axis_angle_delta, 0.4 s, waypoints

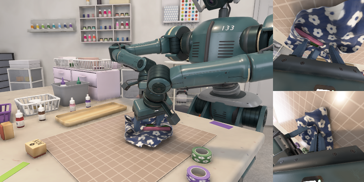R 447 -64 40, 39 36 -85, -63 -57 -53, 2. L 460 -43 29, -30 -48 -83, 92 -38 -11, 72. Base. Camera 889 360 271, -67 -71 -21, -73 68 -1

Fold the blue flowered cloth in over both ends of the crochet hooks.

right position: 0.0 0.2 -0.1; rotation: -0.64 0.77 -0.01 3.1; gripper: 0.3
left position: 0.5 0.8 1.3
base: 0.0 0.0 0.0
